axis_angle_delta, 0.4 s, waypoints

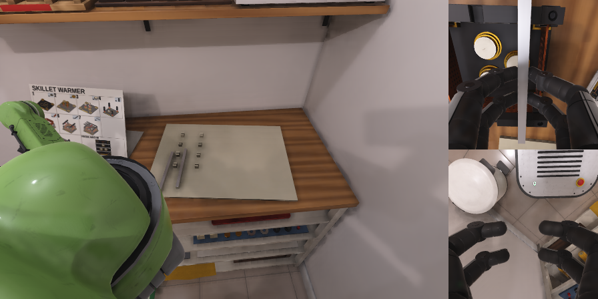R 172 -189 768, 1 0 -100, 0 100 0, 34, tips 19 -25 130, 18 25 131, -18 25 131, -18 -25 130. L 107 796 988, 0 0 -100, 71 71 0, 6, tips 18 10 146, 18 -11 146, -18 -11 146, -18 10 146. Base. Head 39 46. Camera 92 55 1600, 54 44 -72, 63 -77 0

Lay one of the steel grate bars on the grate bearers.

right position: 0.0 0.0 0.0; thumb: 0.0 0.0 0.0; index: 0.0 0.0 0.0; middle: 0.0 0.0 0.0; ring: 0.0 0.0 0.0
left position: 0.0 0.0 -1.1; gripper: 0.0; thumb: 0.0 -2.0 -1.1; index: 0.0 3.1 -1.9; middle: 0.0 3.0 -1.8; ring: 0.0 -2.9 -1.7
base: 0.0 0.0 0.0
head: -0.1 0.0
